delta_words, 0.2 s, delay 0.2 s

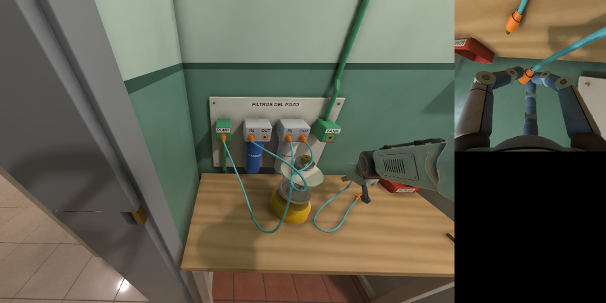R 511 433 449, 42 72 55, -71 -11 69, 11, tips 0 -20 145, 4 8 144, -10 7 147. Base. Camera 523, 0 57 82, 100 0 0

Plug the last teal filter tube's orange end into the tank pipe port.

R left 2 up 22 near 8 tipaway 2 ccw 5 tipleft 2 close 11t500512494i499495499m505489495 B500500500
